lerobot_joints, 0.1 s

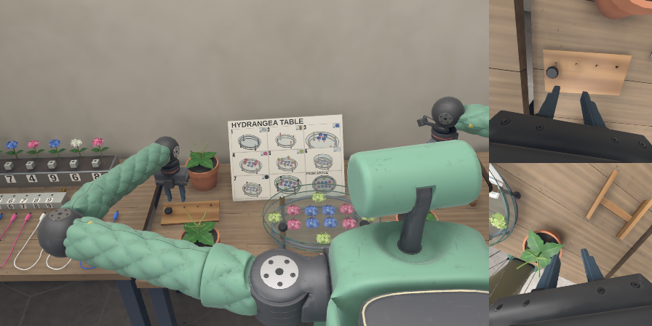R joints 92 61 -84 124 -85 96 -158, 630 -271 232, 0 0 -100, 65 -76 0, 39. L joints 100 74 -109 99 91 -80 17, 719 585 95, 0 -1 -100, -14 -99 1, 39. Torso joints 587. Camera -555 257 1168, 80 5 -59, 1 -100 -7
{"right_j1.pos": 91.8, "right_j2.pos": 61.1, "right_j3.pos": -83.7, "right_j4.pos": 123.8, "right_j5.pos": -85.3, "right_j6.pos": 95.8, "right_j7.pos": -157.6, "right_grip.pos": 35, "left_j1.pos": 99.7, "left_j2.pos": 74.4, "left_j3.pos": -108.9, "left_j4.pos": 99.2, "left_j5.pos": 91.4, "left_j6.pos": -79.8, "left_j7.pos": 16.5, "left_grip.pos": 35, "t1.pos": 586.7}

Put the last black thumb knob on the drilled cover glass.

{"right_j1.pos": 92.1, "right_j2.pos": 61.1, "right_j3.pos": -83.5, "right_j4.pos": 123.8, "right_j5.pos": -84.8, "right_j6.pos": 96.2, "right_j7.pos": -157.6, "right_grip.pos": 35, "left_j1.pos": 101.8, "left_j2.pos": 73.8, "left_j3.pos": -112.9, "left_j4.pos": 94.5, "left_j5.pos": 92.3, "left_j6.pos": -78.0, "left_j7.pos": 18.0, "left_grip.pos": 35, "t1.pos": 581.4}
